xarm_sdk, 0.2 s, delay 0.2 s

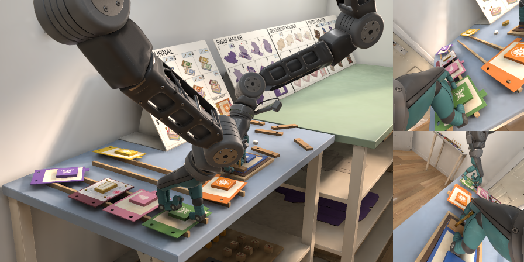R 118 -10 9, 0 -1 -100, -32 95 -1, 17, tips 17 24 106, 17 69 108, 6 45 70, -10 42 63. L 6 250 10, 0 -1 -100, -96 -28 0, 25, tips 16 -19 106, 17 -74 108, 6 -44 71, -10 -40 63. Base. Camera -704 787 496, 74 -60 -32, -63 -78 0
right.set_servo_cartesian([117.5, -9.6, 8.9, -179.7, -0.2, -161.6])
right.set_gripper_position(154)
right.move_thumb(16.8, 24.4, 106.3)
right.move_index(17.0, 69.0, 107.6)
right.move_middle(6.3, 44.6, 69.6)
right.move_ring(-9.9, 41.8, 62.7)
left.set_servo_cartesian([6.3, 249.7, 10.3, -180.0, -0.5, -73.6])
left.set_gripper_position(218)
left.move_thumb(16.5, -19.1, 106.4)
left.move_index(16.7, -73.9, 107.6)
left.move_middle(6.2, -43.6, 71.3)
left.move_ring(-10.1, -40.4, 63.1)
base.move(0.0, 0.0, 0.0)

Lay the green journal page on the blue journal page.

right.set_servo_cartesian([118.3, -11.2, 44.8, -179.7, -0.3, -161.6])
right.set_gripper_position(155)
right.move_thumb(16.8, 24.5, 106.5)
right.move_index(16.8, 68.9, 107.6)
right.move_middle(6.3, 43.5, 73.0)
right.move_ring(-9.9, 39.8, 65.7)
left.set_servo_cartesian([11.0, 237.8, 35.3, -180.0, -0.6, -73.6])
left.set_gripper_position(86)
left.move_thumb(16.2, -24.4, 105.6)
left.move_index(17.4, -68.8, 105.8)
left.move_middle(6.2, -43.7, 67.3)
left.move_ring(-10.1, -40.4, 59.3)
base.move(0.0, -0.2, 0.0)
